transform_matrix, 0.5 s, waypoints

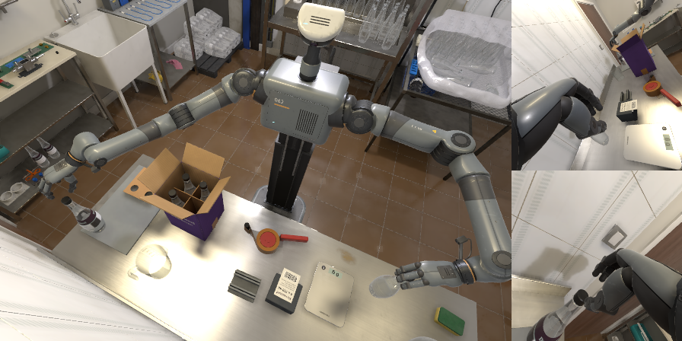R 681 -708 336, 34 -18 -92, 81 -44 39, 44, tips 17 16 123, 26 77 124, 6 77 125, -13 40 67. L 486 505 379, 17 -33 -93, -42 83 -37, 20, tips 17 -28 124, 25 -65 125, 6 -65 125, -14 -66 121. Base. Camera 841 112 1195, -53 -19 -83, -39 92 4
right matrix: 0.476 0.810 0.342 0.681 0.880 -0.440 -0.181 -0.708 0.004 0.387 -0.922 0.336; gripper: 0.044; thumb: 0.017 0.016 0.123; index: 0.026 0.077 0.124; middle: 0.006 0.077 0.125; ring: -0.013 0.040 0.067
left matrix: -0.892 -0.421 0.166 0.486 -0.453 0.828 -0.331 0.505 0.003 -0.370 -0.929 0.379; gripper: 0.020; thumb: 0.017 -0.028 0.124; index: 0.025 -0.065 0.125; middle: 0.006 -0.065 0.125; ring: -0.014 -0.066 0.121
base: 0.000 0.000 0.000

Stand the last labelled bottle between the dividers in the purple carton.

right matrix: 0.480 0.808 0.342 0.690 0.877 -0.444 -0.181 -0.712 0.006 0.387 -0.922 0.273
left matrix: -0.892 -0.421 0.165 0.486 -0.453 0.828 -0.331 0.505 0.003 -0.370 -0.929 0.379; index: 0.025 -0.066 0.126
